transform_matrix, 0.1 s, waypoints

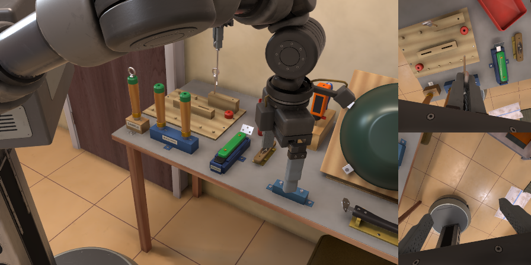R 543 -325 369, 0 0 -100, 0 -100 0, 110. L 569 365 319, 0 0 -100, 33 -94 0, 6. Base. Camera 337 -793 771, 12 81 -57, 99 -14 0
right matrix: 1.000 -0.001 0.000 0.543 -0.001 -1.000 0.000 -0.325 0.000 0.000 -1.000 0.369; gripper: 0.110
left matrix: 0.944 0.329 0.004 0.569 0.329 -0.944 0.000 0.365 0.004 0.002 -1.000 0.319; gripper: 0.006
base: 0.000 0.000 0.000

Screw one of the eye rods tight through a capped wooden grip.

right matrix: 1.000 0.000 0.001 0.543 0.000 -1.000 0.000 -0.325 0.001 0.000 -1.000 0.369
left matrix: 0.658 0.753 0.000 0.530 0.753 -0.658 -0.003 0.326 -0.002 0.002 -1.000 0.343; gripper: 0.000
base: 0.000 0.000 -0.001
